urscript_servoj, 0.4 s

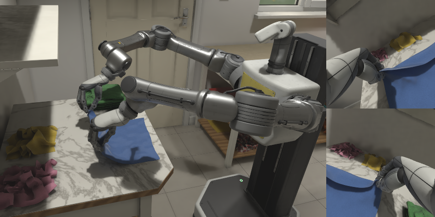R joints 95 60 -83 80 -101 47 -124, 779 -159 889, 17 26 -95, 98 -4 17, 0, tips 18 45 133, 25 60 136, 6 62 136, -11 54 132. L joints 105 49 -91 80 -106 54 -115, 767 80 887, 17 -9 -98, -99 -1 -17, 0, tips 18 -47 132, 26 -57 136, 6 -56 135, -11 -51 132. Torso joints 477. Base. Camera 841 865 1457, -30 -82 -49, -95 32 5
servoj([1.6547, 1.0498, -1.4513, 1.4002, -1.7626, 0.8139, -2.1653]) # right
rq_move(255) # right
set_thumb([0.018, 0.045, 0.133]) # right
set_index([0.025, 0.060, 0.136]) # right
set_middle([0.006, 0.062, 0.136]) # right
set_ring([-0.011, 0.054, 0.132]) # right
servoj([1.8275, 0.8605, -1.5937, 1.3955, -1.8537, 0.9493, -2.0039]) # left
rq_move(255) # left
set_thumb([0.018, -0.047, 0.132]) # left
set_index([0.026, -0.057, 0.136]) # left
set_middle([0.006, -0.056, 0.135]) # left
set_ring([-0.011, -0.051, 0.132]) # left
set_torso([0.477])
set_base([0.000, 0.000, 0.0000])

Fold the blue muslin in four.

servoj([1.6485, 1.0433, -1.4518, 1.3875, -1.7657, 0.8060, -2.1697]) # right
set_thumb([0.019, 0.061, 0.127]) # right
set_index([0.023, 0.048, 0.131]) # right
set_middle([0.006, 0.054, 0.133]) # right
servoj([1.8221, 0.8542, -1.5940, 1.3834, -1.8572, 0.9426, -2.0071]) # left
set_thumb([0.019, -0.061, 0.127]) # left
set_index([0.023, -0.046, 0.131]) # left
set_middle([0.006, -0.051, 0.132]) # left
